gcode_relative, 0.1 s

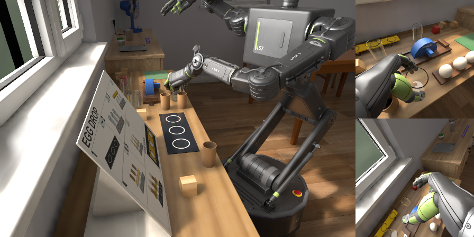R 321 -428 396, 80 1 -60, -9 -99 -13, 83, tips 15 -3 124, 24 93 126, 6 97 125, -10 40 66, -21 39 60. L 363 -290 71, -33 -47 -82, -82 57 1, 56, tips 15 -11 125, 24 -82 126, 7 -82 125, -10 -40 66, -21 -39 60. Base. Camera 971 640 482, -48 -74 -46, -84 55 -1

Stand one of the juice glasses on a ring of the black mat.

T1 G91 G1 X9.9 Y-5.3 Z-14.5 A-0.5 B1.0 C0.1 S76.7
T1 M100 (thumb) 0.1 2.2 0.3
T1 M100 (index) 0.0 -4.3 0.5
T2 G91 G1 X0.4 Y-0.5 Z-1.4 A0.0 B0.0 C0.0 S36.5
T2 M100 (thumb) 0.0 -5.0 0.1
T2 M100 (index) 0.0 1.4 0.0
